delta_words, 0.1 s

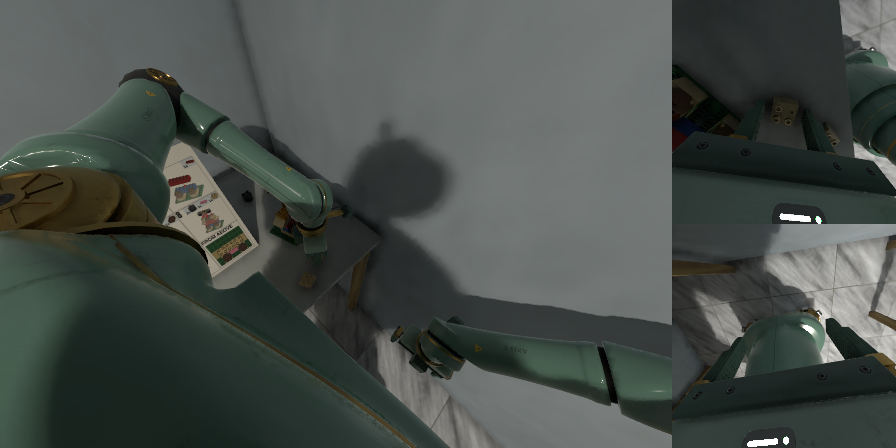R 205 678 63, 0 100 0, 77 0 -64, 110. L -53 532 288, 0 100 0, 17 0 -98, 51. Base. Head 40 54. Camera 1313, 0 81 58, 100 0 0

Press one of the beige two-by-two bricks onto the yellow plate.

L down 2 B500500500 E500500
